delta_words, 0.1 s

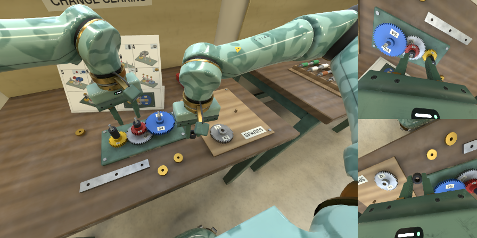R 43 330 230, 0 100 -1, -97 0 -23, 23. L -152 285 258, 0 100 1, -84 1 -55, 42. Base. Camera 413, 0 75 66, 100 0 0

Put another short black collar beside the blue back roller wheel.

R left 26 up 34 away 19 ccw 2 close 6 L left 15 down 1 near 42 tipnear 1 ccw 27 tipright 1
